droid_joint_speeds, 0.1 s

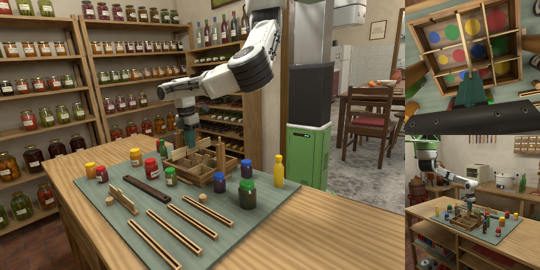R joints -32 70 109 116 -66 -83 -86, 605 -174 132, -3 0 -100, 6 100 0, 3. Torso joints 607. Base. Camera 1138 503 430, -63 -72 -29, -73 68 -9

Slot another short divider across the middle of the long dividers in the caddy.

[0.02, -0.14, 0.15, -0.04, 0.19, 0.06, -0.06, 1.00, 0.001, 0.000, 0.000, 0.00]
